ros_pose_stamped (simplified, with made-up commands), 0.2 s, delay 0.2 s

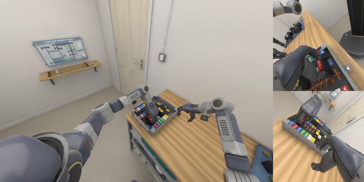R 578 -158 139, 0 0 -100, 49 87 0, 53, tips 15 13 124, 24 81 125, 6 80 125, -10 40 66, -22 39 59. L 532 63 78, 1 -1 -100, 55 84 -1, 40, tips 16 -15 125, 24 -70 125, 7 -70 126, -10 -43 56, -22 -42 51. Base. Head 19 39. Camera 116 29 679, 73 26 -63, 33 -94 0
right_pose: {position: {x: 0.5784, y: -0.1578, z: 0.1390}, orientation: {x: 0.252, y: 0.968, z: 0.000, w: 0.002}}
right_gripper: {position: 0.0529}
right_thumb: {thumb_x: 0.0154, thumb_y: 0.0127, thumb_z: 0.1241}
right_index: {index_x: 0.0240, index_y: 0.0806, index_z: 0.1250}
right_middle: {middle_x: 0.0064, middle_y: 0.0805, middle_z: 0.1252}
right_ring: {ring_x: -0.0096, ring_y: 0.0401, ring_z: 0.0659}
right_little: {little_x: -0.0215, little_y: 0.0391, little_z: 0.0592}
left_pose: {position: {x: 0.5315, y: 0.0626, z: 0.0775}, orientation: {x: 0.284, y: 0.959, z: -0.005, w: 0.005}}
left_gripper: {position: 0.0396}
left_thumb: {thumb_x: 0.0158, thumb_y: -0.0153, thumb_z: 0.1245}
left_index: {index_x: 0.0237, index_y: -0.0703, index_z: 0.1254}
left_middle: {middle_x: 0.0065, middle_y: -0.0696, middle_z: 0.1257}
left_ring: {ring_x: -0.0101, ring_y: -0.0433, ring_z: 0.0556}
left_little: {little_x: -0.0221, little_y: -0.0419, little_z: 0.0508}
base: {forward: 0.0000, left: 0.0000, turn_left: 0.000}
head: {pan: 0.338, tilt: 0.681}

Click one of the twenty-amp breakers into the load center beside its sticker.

right_pose: {position: {x: 0.5621, y: -0.2422, z: 0.1368}, orientation: {x: 0.448, y: 0.894, z: 0.000, w: 0.001}}
right_gripper: {position: 0.0530}
right_thumb: {thumb_x: 0.0154, thumb_y: 0.0126, thumb_z: 0.1240}
right_index: {index_x: 0.0240, index_y: 0.0805, index_z: 0.1250}
right_middle: {middle_x: 0.0065, middle_y: 0.0803, middle_z: 0.1251}
right_ring: {ring_x: -0.0096, ring_y: 0.0400, ring_z: 0.0659}
right_little: {little_x: -0.0210, little_y: 0.0388, little_z: 0.0585}
left_pose: {position: {x: 0.5319, y: 0.0622, z: 0.0776}, orientation: {x: 0.284, y: 0.959, z: -0.004, w: 0.006}}
left_gripper: {position: 0.0476}
left_thumb: {thumb_x: 0.0161, thumb_y: -0.0109, thumb_z: 0.1246}
left_index: {index_x: 0.0238, index_y: -0.0755, index_z: 0.1255}
left_middle: {middle_x: 0.0065, middle_y: -0.0749, middle_z: 0.1259}
left_ring: {ring_x: -0.0100, ring_y: -0.0423, ring_z: 0.0556}
left_little: {little_x: -0.0217, little_y: -0.0420, little_z: 0.0508}
base: {forward: 0.0000, left: 0.0001, turn_left: 0.000}
